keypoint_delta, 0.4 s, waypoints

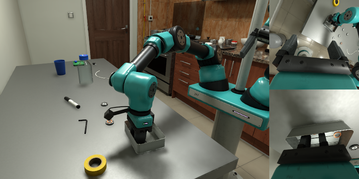R 13 391 500, -5 100 -2, -35 0 94, 25. L 334 104 447, -53 81 -23, -68 -26 68, 94. Camera 407, 0 39 92, 100 -1 0

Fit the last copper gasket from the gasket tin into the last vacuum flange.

R500501500498500506502500495 L500500500
